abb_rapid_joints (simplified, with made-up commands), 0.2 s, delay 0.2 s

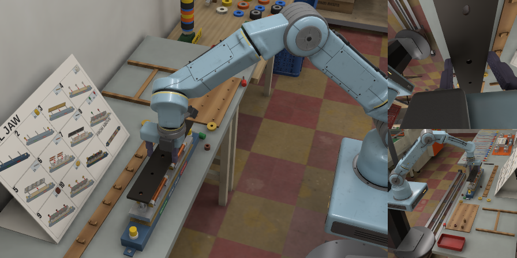R joints -20 41 11 81 -27 69 -76, 588 265 127, 0 0 -100, 100 0 0, 56. Torso joints 505. Base. Camera 238 1088 1003, 25 -71 -66, -94 -33 0
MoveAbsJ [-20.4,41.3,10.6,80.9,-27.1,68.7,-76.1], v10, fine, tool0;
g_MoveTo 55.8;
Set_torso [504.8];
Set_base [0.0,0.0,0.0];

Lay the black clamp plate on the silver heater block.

MoveAbsJ [-20.4,41.7,10.6,81.4,-26.9,67.4,-75.5], v20, fine, tool0;
g_MoveTo 45.9;
Set_base [0.0,0.2,0.0];
